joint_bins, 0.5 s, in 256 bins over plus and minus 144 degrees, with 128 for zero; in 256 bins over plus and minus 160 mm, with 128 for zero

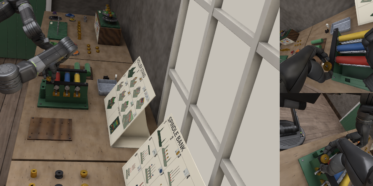R joints 111 27 -80 71 129 -96 -73, 524 -87 140, 0 0 -100, -56 83 0, 34, tips 15 22 125, 24 70 125, 7 71 125, -10 40 66, -21 39 60. L joints 137 19 -108 103 87 -92 112, 526 69 140, 0 -1 -100, -83 -56 1, 34, tips 15 -23 124, 24 -71 125, 6 -71 125, -10 -41 66, -21 -39 60. Torso joints 147. Base. Camera 559 -1701 918, 22 87 -45, 97 -17 15

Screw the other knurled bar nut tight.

128 127 128 127 128 126 125 90 128 128 128 128 128 128 128 128 128 128 128 128 128 128 128 128 127 128 127 129 127 130 91 128 128 128 128 128 128 128 128 128 128 128 128 128 128 128 128 128 128 128
